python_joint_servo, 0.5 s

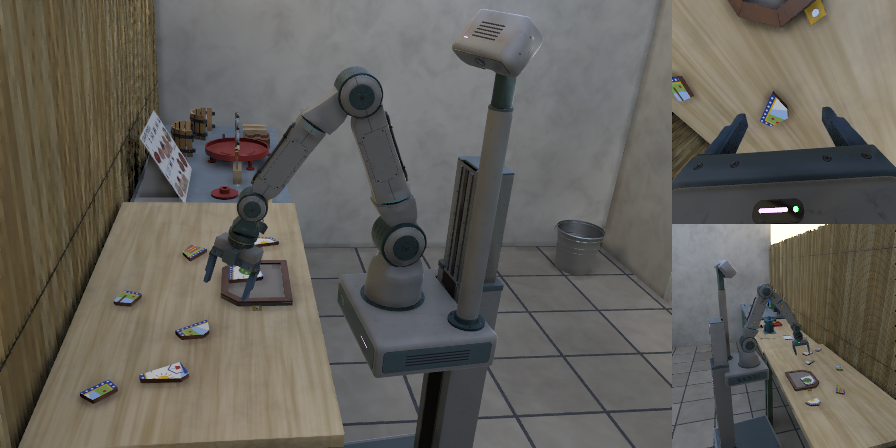R joints 1 14 -5 132 5 18 -66, 476 -39 114, 27 -2 -96, -79 56 -24, 96. Torso joints 528. Base. Camera 607 1358 895, -25 -88 -40, -97 25 6
arm.servo_j([0.022, 0.250, -0.083, 2.299, 0.087, 0.317, -1.154])
arm.gripper.move(0.096)
torso.move(0.528)
base.move(0.000, 0.000, 0.000)

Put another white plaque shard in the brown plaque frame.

arm.servo_j([0.257, 0.318, -0.219, 2.241, 0.251, 0.301, -0.998])
